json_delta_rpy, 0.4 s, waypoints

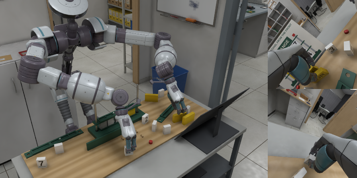R 905 -111 89, 1 0 -100, 92 -39 0, 15, tips 22 41 152, 31 75 154, 6 76 154. L 837 293 107, 6 24 -97, -98 20 -1, 26, tips 21 -35 153, 30 -82 155, 5 -81 154. Base. Camera 1683 -665 988, -69 52 -51, 60 80 0

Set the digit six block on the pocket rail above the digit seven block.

{"right": {"position": {"x": -56.1, "y": 31.7, "z": 61.7}, "rotation": {"roll": -3.2, "pitch": -5.1, "yaw": 9.4}, "grip": 0.00, "thumb": {"thumb_x": 2.1, "thumb_y": 20.6, "thumb_z": -7.1}, "index": {"index_x": -0.7, "index_y": -14.1, "index_z": -4.8}, "middle": {"middle_x": 0.3, "middle_y": -6.5, "middle_z": -2.7}}, "left": {"position": {"x": -0.5, "y": 0.0, "z": 0.2}, "thumb": {"thumb_x": 0.2, "thumb_y": -0.5, "thumb_z": 0.1}, "index": {"index_x": 0.0, "index_y": 0.7, "index_z": 0.0}, "middle": {"middle_x": 0.0, "middle_y": 0.3, "middle_z": 0.0}}, "base": {"forward": -0.1, "left": 0.0, "turn_left": 0.0}}
